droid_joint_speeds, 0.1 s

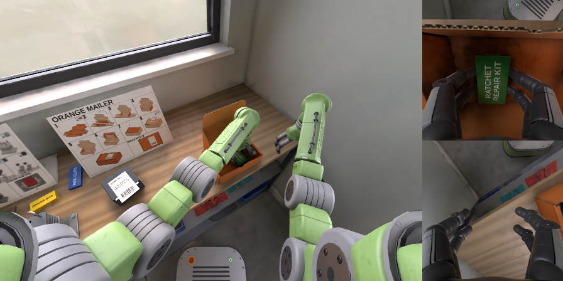R joints 19 6 66 39 57 -144 -52, 543 -361 944, 0 0 -100, 1 100 0, 80, tips 18 -48 147, 18 48 147, -18 48 146, -18 -49 147. L joints -35 34 38 22 38 -116 14, 547 -131 877, -1 1 -100, -50 87 2, 50, tips 19 32 146, 18 -33 146, -18 -33 147, -18 32 146. Torso joints 719. Base. Head 0 52. Camera 110 -2 1559, 61 0 -79, 0 -100 0

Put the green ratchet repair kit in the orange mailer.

[-0.01, 0.00, 0.00, 0.00, 0.00, 0.00, 0.00, 0.36, 0.000, 0.000, 0.000, 0.000, 0.000, 0.000, 0.000, 0.000, 0.000, 0.000, 0.000, 0.000, 0.02, -0.03, 0.01, 0.01, 0.00, 0.01, -0.02, 0.72, 0.000, 0.070, 0.010, 0.000, -0.100, 0.020, 0.000, -0.100, 0.020, 0.000, 0.100, 0.020, 0.000, 0.000, 0.000, 0.00, 0.00, 0.00]
